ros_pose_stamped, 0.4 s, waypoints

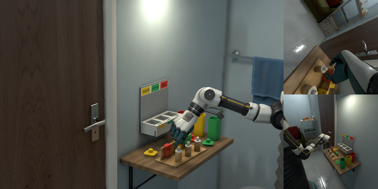R 516 -224 91, 30 -19 -94, 52 86 -1, 15, tips 15 26 125, 15 67 126, 6 44 74, -10 40 66, -22 39 59. Base. Camera 523 1442 753, 9 -96 -26, -100 -9 1
pose: {position: {x: 0.5163, y: -0.2243, z: 0.0911}, orientation: {x: 0.264, y: 0.948, z: -0.051, w: 0.172}}
gripper: {position: 0.0145}
thumb: {thumb_x: 0.0146, thumb_y: 0.0259, thumb_z: 0.1245}
index: {index_x: 0.0150, index_y: 0.0673, index_z: 0.1257}
middle: {middle_x: 0.0064, middle_y: 0.0436, middle_z: 0.0740}
ring: {ring_x: -0.0096, ring_y: 0.0402, ring_z: 0.0657}
little: {little_x: -0.0215, little_y: 0.0390, little_z: 0.0593}
base: {forward: 0.0000, left: 0.0000, turn_left: 0.000}

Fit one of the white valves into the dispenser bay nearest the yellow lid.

pose: {position: {x: 0.5163, y: -0.2232, z: 0.0744}, orientation: {x: 0.260, y: 0.948, z: -0.047, w: 0.177}}
gripper: {position: 0.0006}
thumb: {thumb_x: 0.0147, thumb_y: 0.0353, thumb_z: 0.1245}
index: {index_x: 0.0161, index_y: 0.0568, index_z: 0.1258}
middle: {middle_x: 0.0063, middle_y: 0.0436, middle_z: 0.0734}
ring: {ring_x: -0.0097, ring_y: 0.0403, ring_z: 0.0651}
little: {little_x: -0.0212, little_y: 0.0390, little_z: 0.0585}
base: {forward: 0.0001, left: -0.0001, turn_left: 0.000}
